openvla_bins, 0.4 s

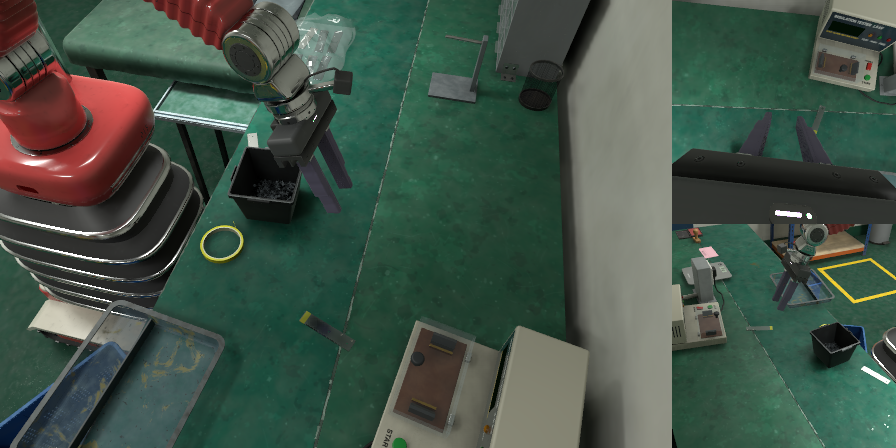R 3 -50 788, 36 66 66, -34 75 -57, 46. Camera 827, 0 -59 -81

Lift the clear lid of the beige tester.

157 201 99 120 151 118 91
